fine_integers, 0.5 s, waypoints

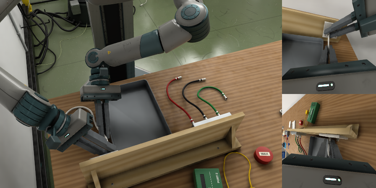R 741 -171 884, 26 63 -74, 5 -77 -64, 21. L 670 -175 860, 86 -13 -49, 5 -94 34, 6. Base. Camera 1097 -172 1578, -61 17 -77, 27 96 0
74110,-17075,88393,-24270,583,-3356,2065,66998,-17528,86038,24780,3134,13958,635,0,0,0

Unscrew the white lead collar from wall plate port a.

74204,-17187,88184,-20722,1315,-3025,765,67123,-17430,86055,24768,3192,13978,0,0,-12,-5
